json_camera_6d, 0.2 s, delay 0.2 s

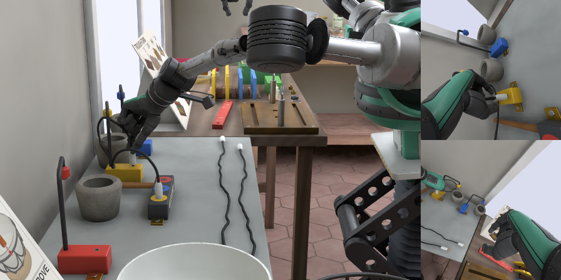R 69 -339 1476, 1 95 31, -99 -2 10, 15, tips 15 26 125, 15 69 126, 7 43 74, -10 40 66, -21 39 60. L -179 13 1300, -44 89 10, 38 28 -88, 10, tips 15 -29 124, 15 -65 125, 7 -43 73, -10 -40 65, -22 -39 57. Base. Camera 1343, -1 -95 -30
{"right": {"position": [0.069, -0.339, 1.476], "rotation": [-0.102, 0.305, -0.947, -0.995, -0.025, 0.099], "gripper": 0.015, "thumb": [0.015, 0.026, 0.125], "index": [0.015, 0.069, 0.126], "middle": [0.007, 0.043, 0.074], "ring": [-0.010, 0.040, 0.066], "little": [-0.021, 0.039, 0.060]}, "left": {"position": [-0.179, 0.013, 1.300], "rotation": [0.818, 0.347, 0.460, 0.377, 0.281, -0.883], "gripper": 0.010, "thumb": [0.015, -0.029, 0.124], "index": [0.015, -0.065, 0.125], "middle": [0.007, -0.043, 0.073], "ring": [-0.010, -0.040, 0.065], "little": [-0.022, -0.039, 0.057]}, "base": [0.000, 0.000, 0.000]}

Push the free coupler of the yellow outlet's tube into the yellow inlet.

{"right": {"position": [0.069, -0.339, 1.476], "rotation": [-0.102, 0.305, -0.947, -0.995, -0.024, 0.100], "gripper": 0.015, "thumb": [0.015, 0.026, 0.125], "index": [0.015, 0.068, 0.126], "middle": [0.007, 0.043, 0.074], "ring": [-0.010, 0.041, 0.065], "little": [-0.022, 0.039, 0.060]}, "left": {"position": [-0.182, 0.015, 1.300], "rotation": [0.818, 0.346, 0.460, 0.377, 0.281, -0.882], "gripper": 0.003, "thumb": [0.015, -0.034, 0.124], "index": [0.015, -0.061, 0.125], "middle": [0.007, -0.043, 0.074], "ring": [-0.010, -0.040, 0.066], "little": [-0.021, -0.039, 0.060]}, "base": [0.000, 0.000, 0.000]}
